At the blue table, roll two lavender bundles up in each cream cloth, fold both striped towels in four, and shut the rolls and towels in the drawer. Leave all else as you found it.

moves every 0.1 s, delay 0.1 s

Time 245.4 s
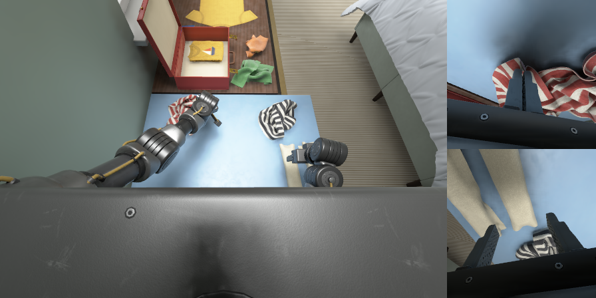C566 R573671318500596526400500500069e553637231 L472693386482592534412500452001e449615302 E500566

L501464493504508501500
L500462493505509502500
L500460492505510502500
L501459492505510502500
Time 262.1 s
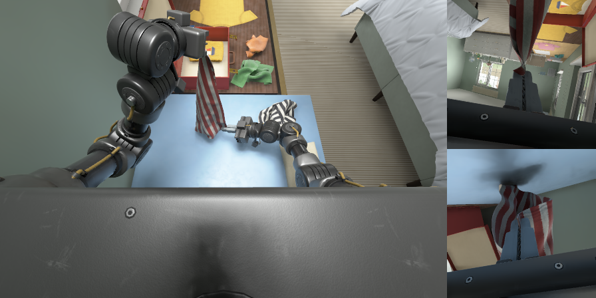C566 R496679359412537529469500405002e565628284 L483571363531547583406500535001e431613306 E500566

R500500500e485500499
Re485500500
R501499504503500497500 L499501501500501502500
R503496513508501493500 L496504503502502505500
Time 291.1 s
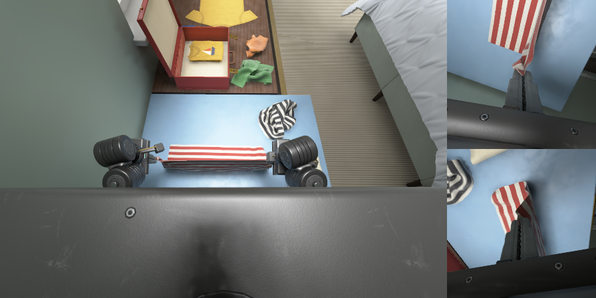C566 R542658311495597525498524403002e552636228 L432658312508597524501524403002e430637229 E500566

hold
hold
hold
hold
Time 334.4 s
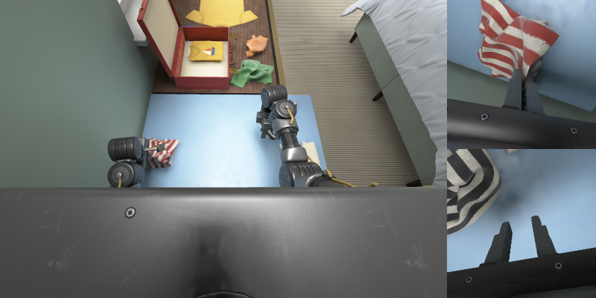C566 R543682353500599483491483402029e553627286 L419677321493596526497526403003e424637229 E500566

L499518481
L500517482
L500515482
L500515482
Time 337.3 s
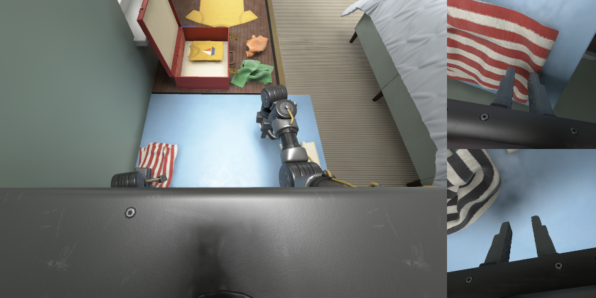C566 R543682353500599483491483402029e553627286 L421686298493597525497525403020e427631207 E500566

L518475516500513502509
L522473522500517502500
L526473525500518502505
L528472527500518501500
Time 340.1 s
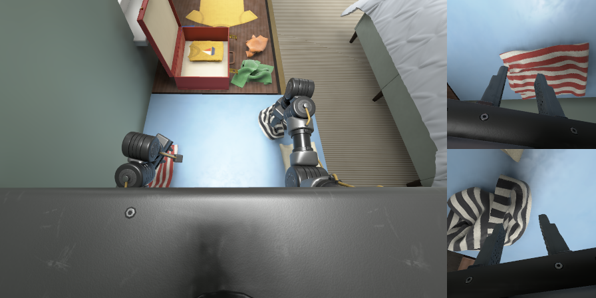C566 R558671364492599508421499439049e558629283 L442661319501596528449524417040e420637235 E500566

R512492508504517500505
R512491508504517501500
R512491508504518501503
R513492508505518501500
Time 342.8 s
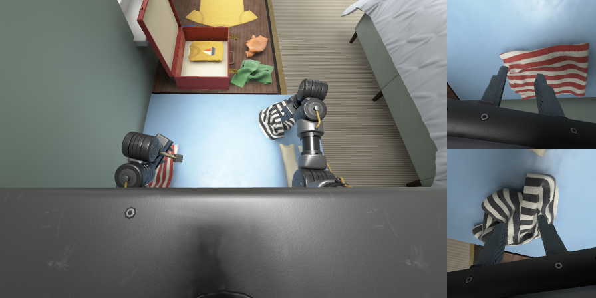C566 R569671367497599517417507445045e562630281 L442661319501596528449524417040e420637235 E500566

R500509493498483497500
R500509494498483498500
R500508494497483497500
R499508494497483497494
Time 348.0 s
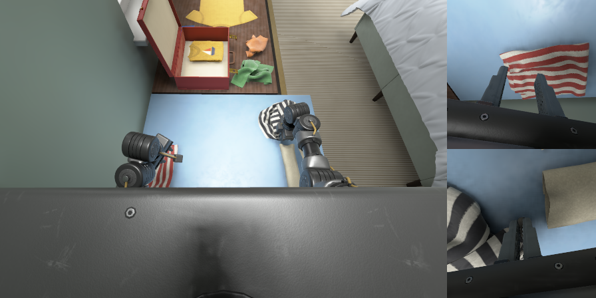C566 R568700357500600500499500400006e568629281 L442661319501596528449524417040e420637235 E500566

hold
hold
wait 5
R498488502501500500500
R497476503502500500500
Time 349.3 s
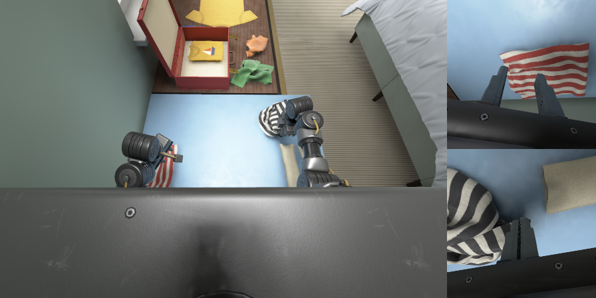C566 R567689358500600504500504400001e566630279 L442661319501596528449524417040e420637235 E500566

R492464506506500500500
R489463507509500500500
R486460508511500500500
R485460508511500500500
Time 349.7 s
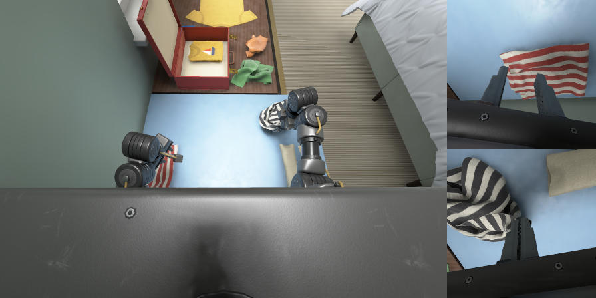C566 R564674360500599513500513401001e561631277 L442661319501596528449524417040e420637235 E500566

R484458509511500500500e494501497
R484459509510500500500
R484459508510500500500
R484458508511500500500
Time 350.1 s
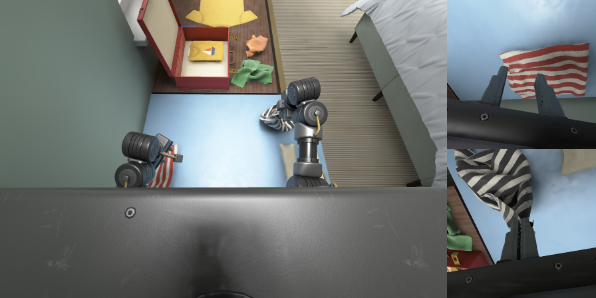C566 R557655364500596529500529404001e557631277 L442661319501596528449524417040e420637235 E500566

R483459508511500500500
R483459507511500500500
R482459505511500501500
R481459503512500502500
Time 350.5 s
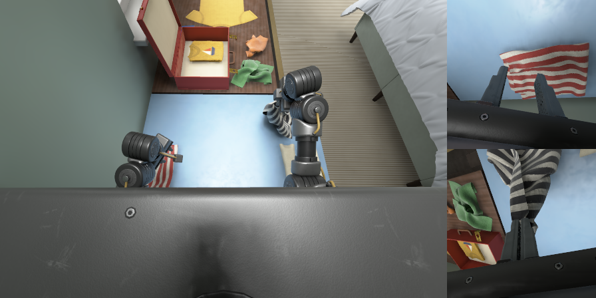C566 R551640367501591542500542409001e556631278 L442661319501596528449524417040e420637235 E500566

R480459502512499502500
R480459500512499502500
R479459500511499502500
R479458500512500502500
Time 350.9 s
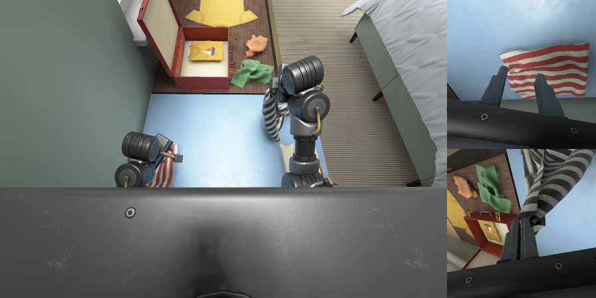C566 R543624368498582557499557418001e555630280 L442661319501596528449524417040e420637235 E500566

R479459501512500503500
R480459500512499503500
R480459499512499503500
R480461498511499502500
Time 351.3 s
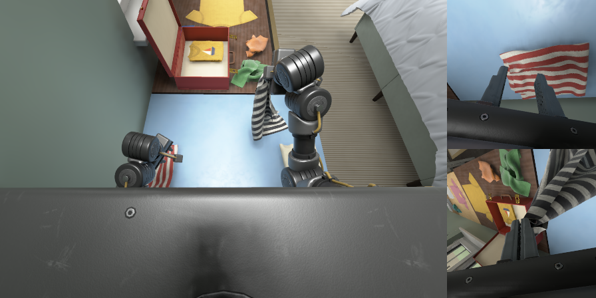C566 R533604368495570571497571430001e554626286 L442661319501596528449524417040e420637235 E500566

R481463497510499502500
R483465496508498503500
R484467495508498504500
R484467494508498504500
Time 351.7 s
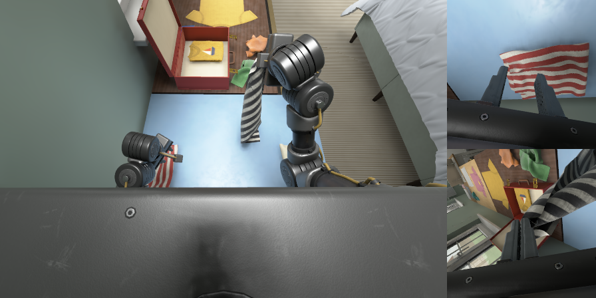C566 R526589366491560580495580440001e552623292 L442661319501596528449524417040e420637235 E500566

R485468494508498503500
R485467494508498504500
R485468494508498504500
R486470494507498503500
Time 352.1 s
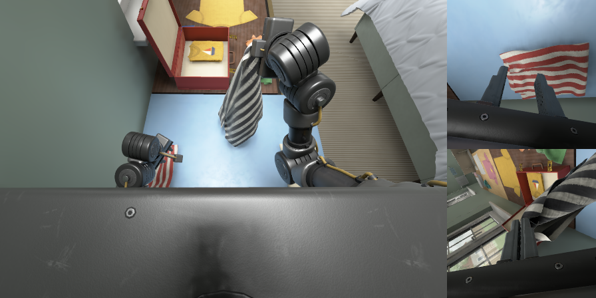C566 R519576364486550586492586449001e548619298 L442661319501596528449524417040e420637235 E500566

R491481496504498502500
R496492499502499501500
hold
hold
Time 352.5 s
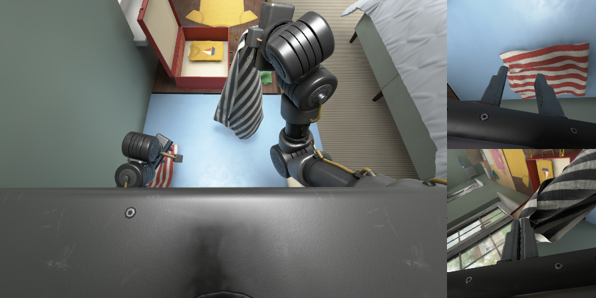C566 R516569363483545588491588453001e547617300 L442661319501596528449524417040e420637235 E500566

hold
hold
hold
hold
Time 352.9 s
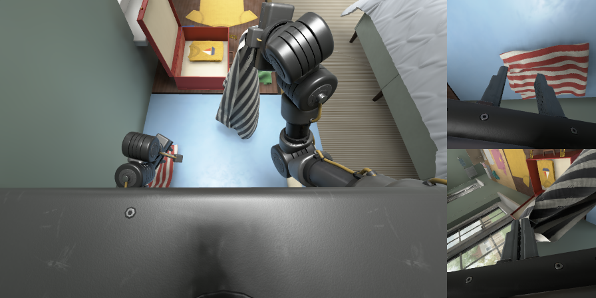C566 R516570363483545588491588453001e546617299 L442661319501596528449524417040e420637235 E500566

hold
hold
hold
hold
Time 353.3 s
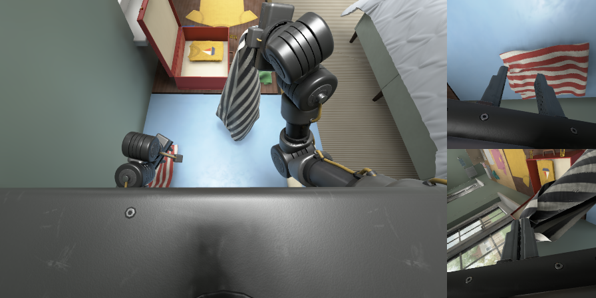C566 R516570363483545588491588453001e546617300 L442661319501596528449524417040e420637235 E500566

hold
hold
hold
hold
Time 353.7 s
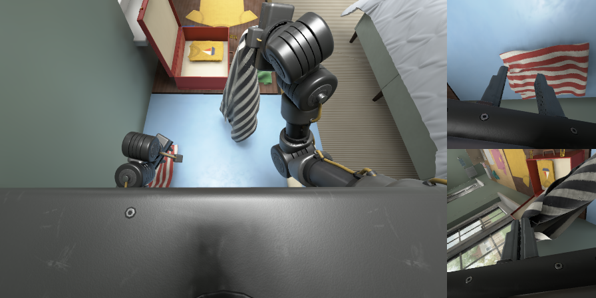C566 R516570363483545588491588453001e546617300 L442661319501596528449524417040e420637235 E500566

hold
hold
hold
hold
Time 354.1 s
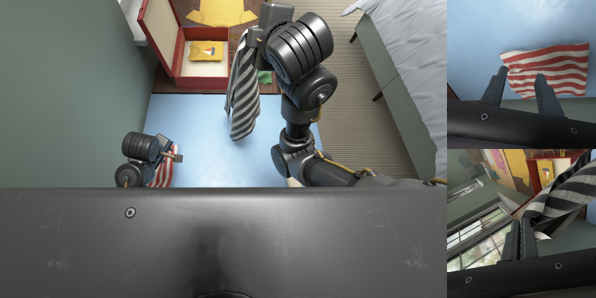C566 R516570363483545588491588453001e546617300 L442661319501596528449524417040e420637235 E500566

hold
hold
hold
hold
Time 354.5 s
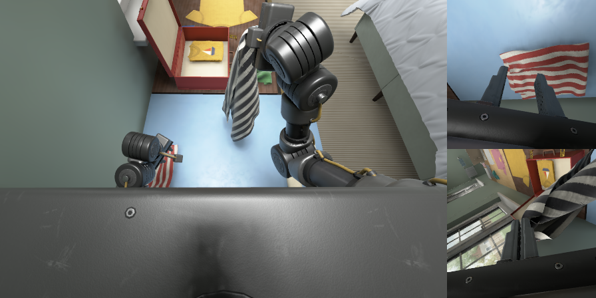C566 R516570363483545588491588453001e546617300 L442661319501596528449524417040e420637235 E500566

hold
hold
hold
hold
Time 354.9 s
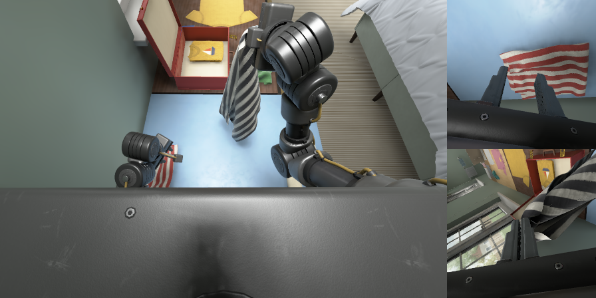C566 R516570363483545588491588453001e546617300 L442661319501596528449524417040e420637235 E500566

hold
hold
hold
hold
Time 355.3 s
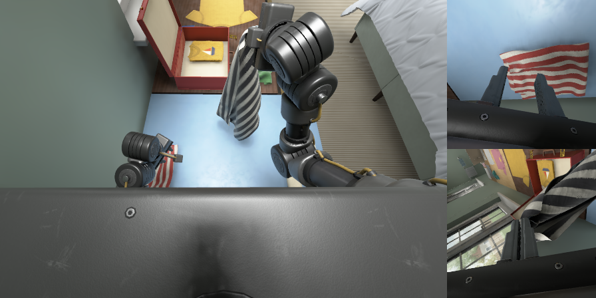C566 R516570363483545588491588453001e546617300 L442661319501596528449524417040e420637235 E500566

hold
hold
hold
hold
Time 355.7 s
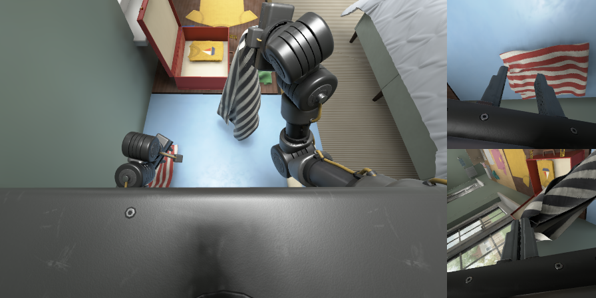C566 R516570363483545588491588453001e546617300 L442661319501596528449524417040e420637235 E500566

hold
hold
hold
hold
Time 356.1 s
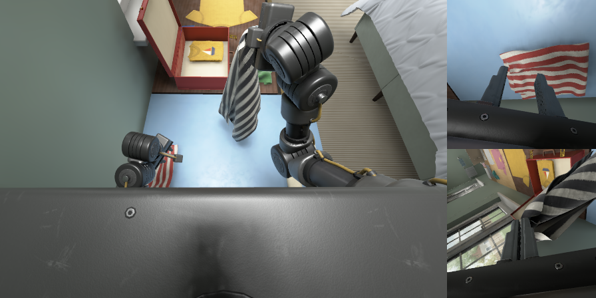C566 R516570363483545588491588453001e546617300 L442661319501596528449524417040e420637235 E500566

hold
hold
hold
hold
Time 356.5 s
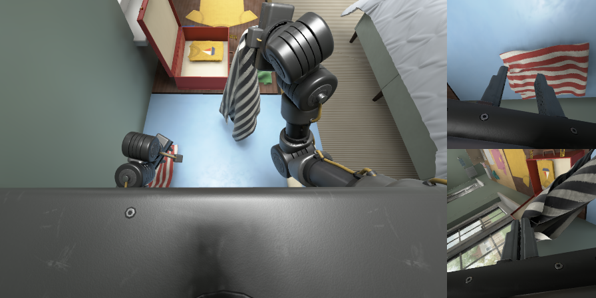C566 R516570363483545588491588453001e546617300 L442661319501596528449524417040e420637235 E500566

hold
hold
hold
hold
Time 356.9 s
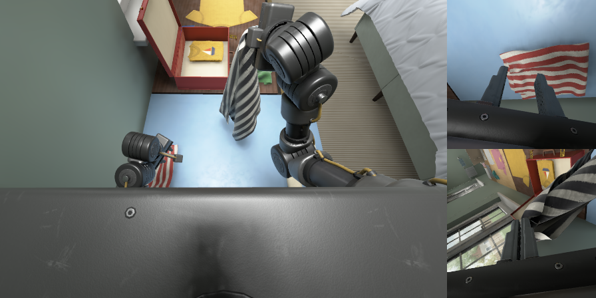C566 R516570363483545588491588453001e546617300 L442661319501596528449524417040e420637235 E500566

hold
hold
hold
hold
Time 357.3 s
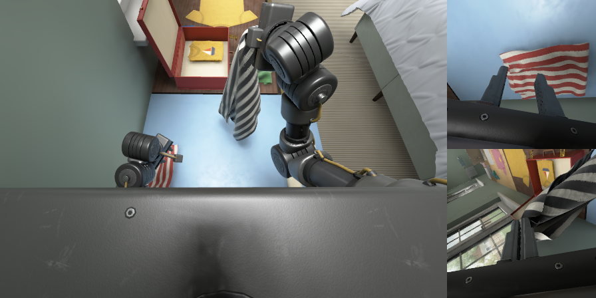C566 R516570363483545588491588453001e546617300 L442661319501596528449524417040e420637235 E500566

hold
hold
hold
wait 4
R500500499500501504500 L503504509503507502500
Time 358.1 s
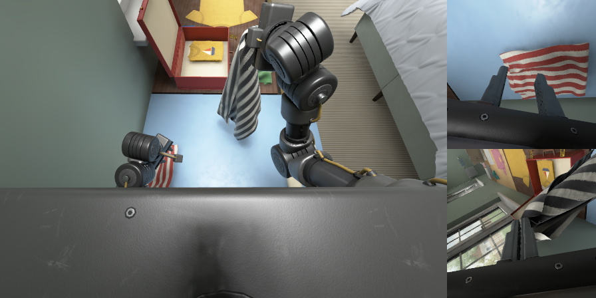C566 R516570363483545588491588453001e546617300 L442661319501596528449524417040e420637235 E500566

R500500499500503509500e496503495 L507507518506513504500
R500500500500504511500 L510509522508517504500
R500500501500503511500 L510508521508517504500
R500500500500503511500 L511508520508517504500
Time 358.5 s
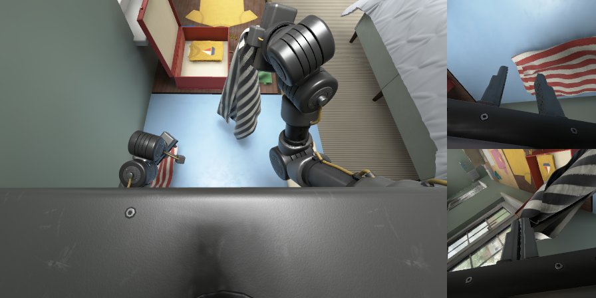C566 R516569363482543588480586454001e545618298 L445664325502594535434528430040e420637236 E500566

R500499499500503511500 L512507520508517504500
R500499499499504511500 L513507519508517504500
R500500500499504511500 L513507518508518504500
R500500500500503511500 L514507517508517504500
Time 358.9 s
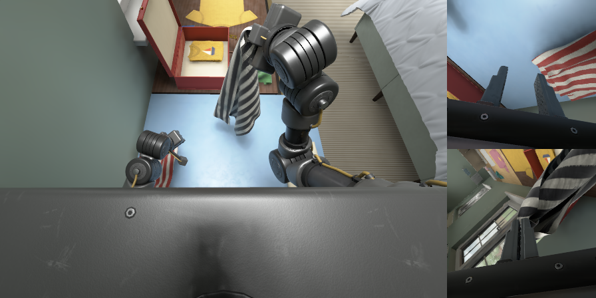C566 R516569363479541589462581454001e545619296 L451667335507589545416530455040e422637238 E500566

R501500500500503511500 L515507516508517503500
R501500500500503511500 L515506515509517504500
R500499500500503511500 L517507513508516503500e494499506
R500499500500503511500 L517506514509516504500e487499509
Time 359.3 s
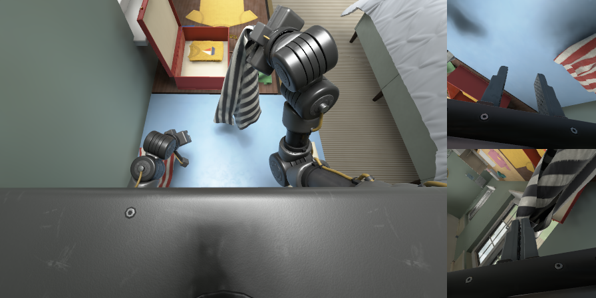C566 R516569363477538590450575456001e545621294 L456670340513584552407529476040e425638239 E500566

R499500500499503510500 L518506514509517503500e491499509
R500500500500502507500 L519505512509517503500e491499508
R500500500500501503500 L519505510509516503500
R501500499 L520504510509516503500
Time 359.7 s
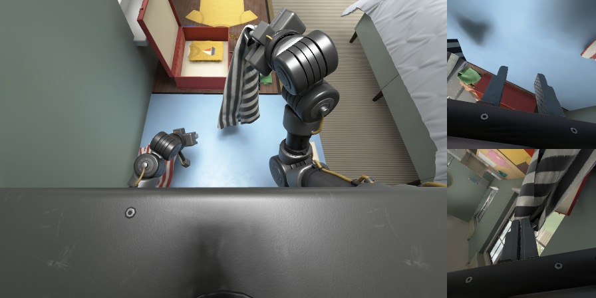C566 R516569363476535590440568458001e546622292 L464672345522578558403526502040e420637243 E500566

L520504509510516503500
L520503508510516502500
L520503507510515502500
L522502506510515502500
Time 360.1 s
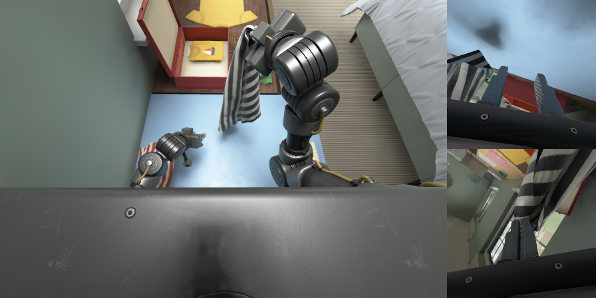C566 R516570363476536590440568457001e546622292 L473674350534570563406519530040e416636248 E500566

L522502504510514502500
L521501504510514501500
L521501503511514501500
L521500502511513501500
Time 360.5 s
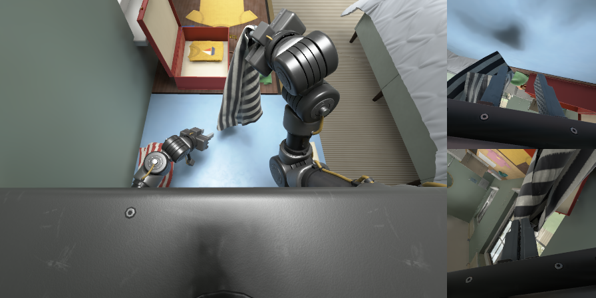C566 R516570363476536590440568457001e546622292 L482675351546561564414511550040e415636251 E500566

L522500501511513500500
L522499500511513500500
L520499499511512500500
L513498499507507500500
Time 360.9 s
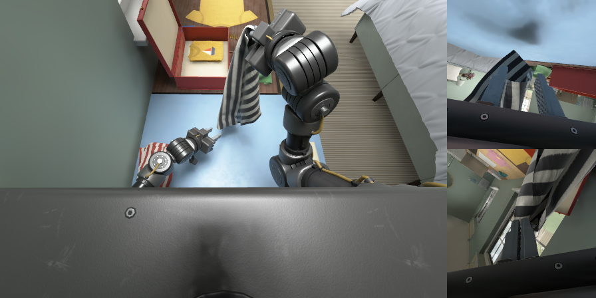C566 R516570363476536590440568457001e546622292 L490675352556553564423503564040e415636253 E500566

hold
hold
hold
hold
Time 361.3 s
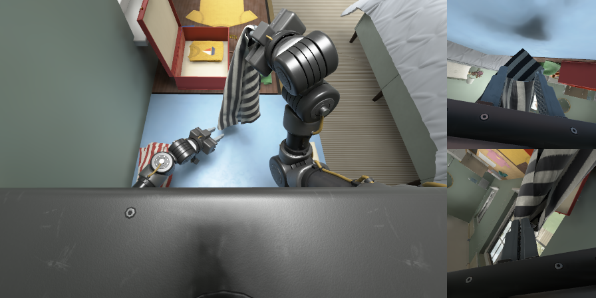C566 R516570363476536590440568457001e546622292 L492674351558550564426500567040e415636254 E500566

hold
hold
hold
hold
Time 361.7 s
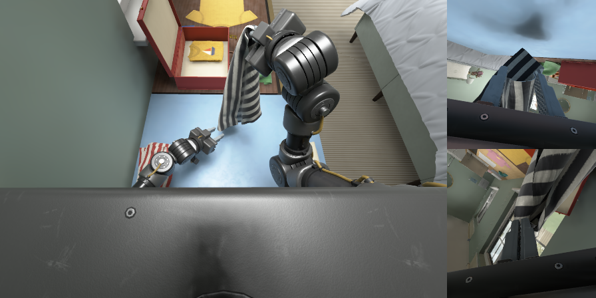C566 R516570363476536590440568457001e546622292 L492674351558550564426500567040e415636254 E500566

hold
hold
hold
hold
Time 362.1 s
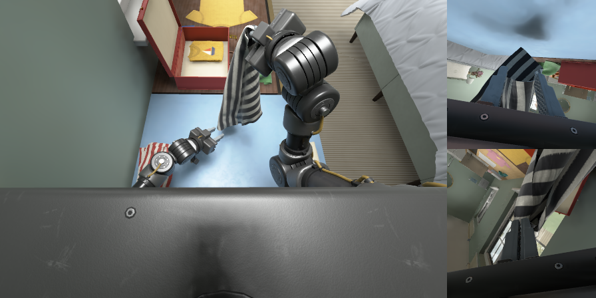C566 R516570363476536590440568457001e546622292 L492674351558550564426500567040e415636254 E500566

hold
hold
hold
hold
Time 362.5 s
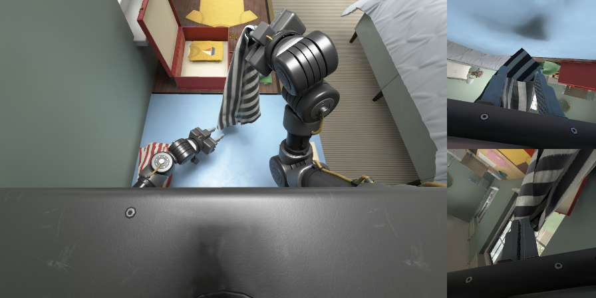C566 R516570363476536590440568457001e546622292 L492674351558550564426500567040e415636254 E500566

hold
hold
hold
hold
hold
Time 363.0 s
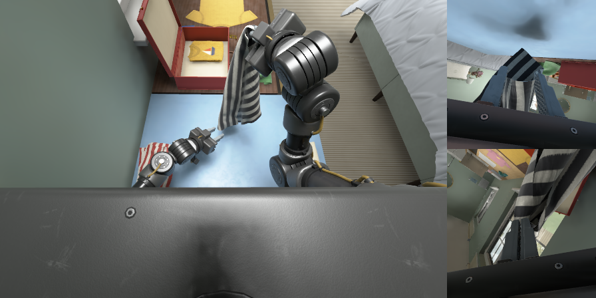C566 R516570363476536590440568457001e546622292 L492674351558550564426500567040e415636254 E500566

hold
hold
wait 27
R500500500498503507500
R500500500496506515500
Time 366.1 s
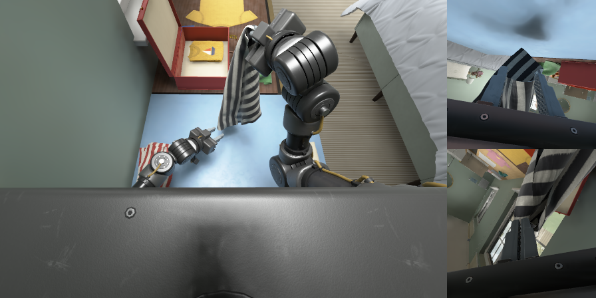C566 R516570363476536590438566458001e545622292 L492674351558550564426500567040e415636254 E500566

R500500500494509523500
R500499500493511528500
R500499500491514534500e502500502
R500500500490515538500e506500502
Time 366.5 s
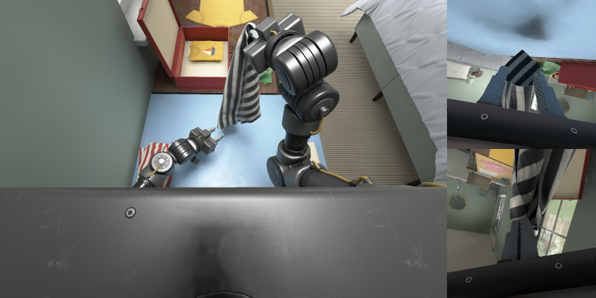C566 R516569363476535590412532464001e544622292 L492674351558550564426500567040e415636254 E500566

R501500500490515540500
R500500500489515540500
R499500499489516540500e501500501
R499500499489516540500e508500503
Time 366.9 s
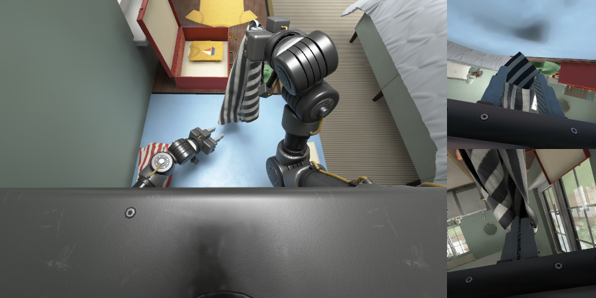C566 R516570363476536590403482481001e543622291 L492674351558550564426500567040e415636254 E500566

R501500500490516540500
R501500500490515540500
R500500500490515539500e498500500
R499499499490514537500e505500503
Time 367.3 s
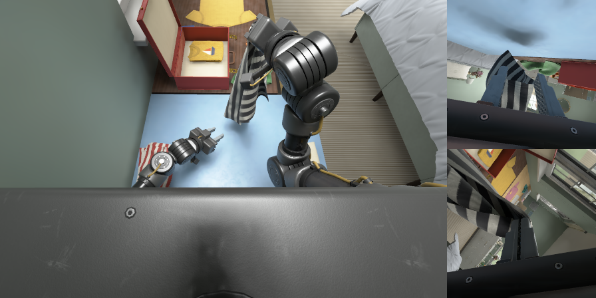C566 R516570363476535590432427511001e543622291 L492674351558550564426500567040e415636254 E500566

R500499500492513532500
R500500500493511528500
R500500500494509523500
R500500500495507519500
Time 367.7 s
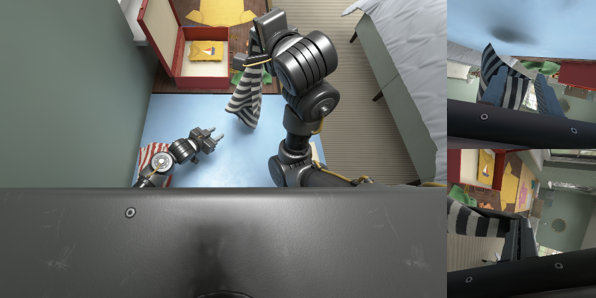C566 R516569363476535590466410526001e545622292 L492674351558550564426500567040e415636254 E500566

R500500500497505511500
hold
hold
hold
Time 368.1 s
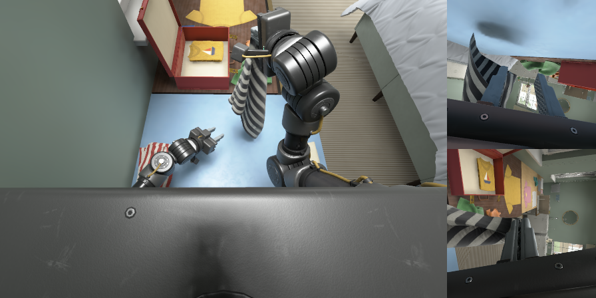C566 R516569363477535591480407531001e543622292 L492674351558550564426500567040e415636254 E500566

hold
hold
hold
hold
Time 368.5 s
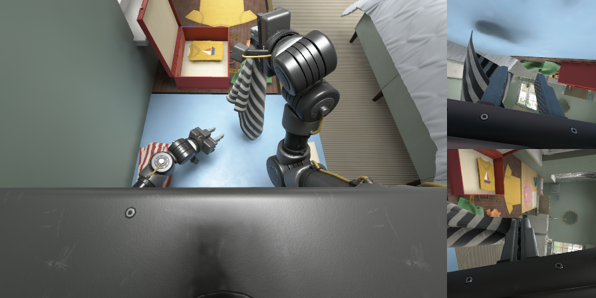C566 R516569363477535591479407531001e543622292 L492674351558550564426500567040e415636254 E500566

hold
hold
R500499499500500501500
hold
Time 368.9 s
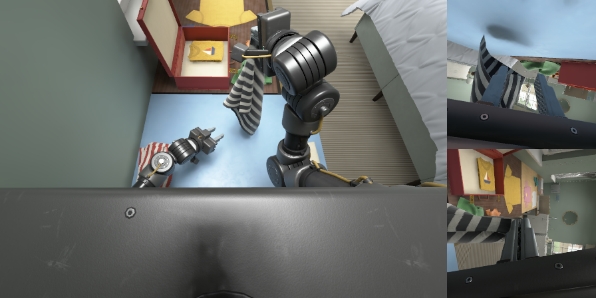C566 R516569363476535591480407531001e543622292 L492674351558550564426500567040e415636254 E500566

R500500500
hold
hold
hold
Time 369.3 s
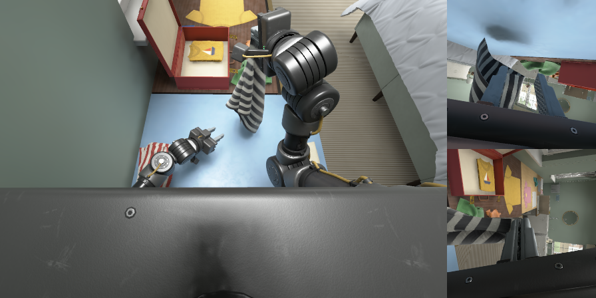C566 R516569363476535591480407531001e543622292 L492674351558550564426500567040e415636254 E500566

hold
hold
hold
hold
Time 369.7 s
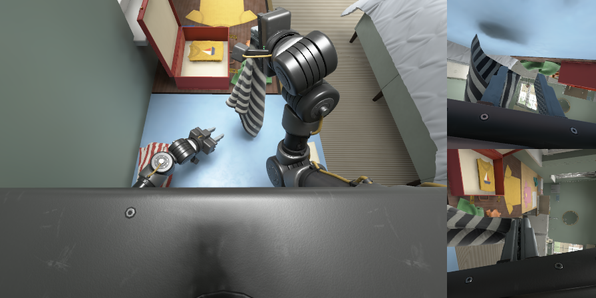C566 R516569363476535591480407531001e543622292 L492674351558550564426500567040e415636254 E500566

hold
hold
hold
hold
